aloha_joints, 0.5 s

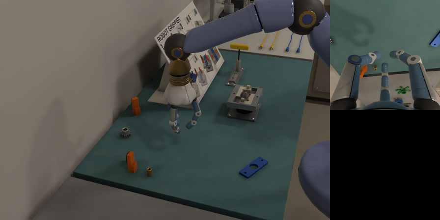R joints -16 37 12 76 -8 69 -127, 554 210 118, -1 -2 -100, -91 42 0, 26, tips 0 -21 146, 19 10 147, -19 10 146. Torso joints 528. Camera 23 1076 817, 47 -70 -54, -84 -54 -4
[-0.276, 0.638, 0.209, 1.332, -0.146, 1.204, -2.210, 0.18, 0.000, -0.021, 0.146, 0.019, 0.010, 0.147, -0.019, 0.010, 0.146, 0.528]

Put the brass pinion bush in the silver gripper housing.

[-0.493, 0.977, 0.202, 0.796, -0.180, 1.385, -1.994, 0.19, 0.000, -0.021, 0.146, 0.019, 0.011, 0.146, -0.019, 0.010, 0.147, 0.528]
